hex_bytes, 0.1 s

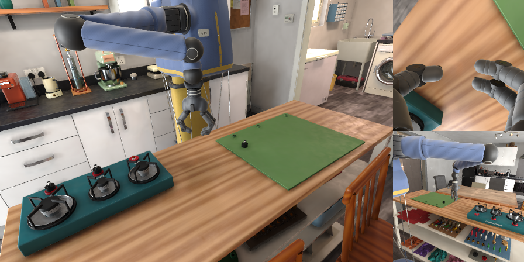R -31 465 865, -1 100 0, 97 1 -23, 44, tips 0 -34 159, 15 33 160, -15 32 160. Base. Camera 584, -3 47 88, 100 7 0

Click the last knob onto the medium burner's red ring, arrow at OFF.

88890B8007FD80A859B43800800800800800800800800800800800800
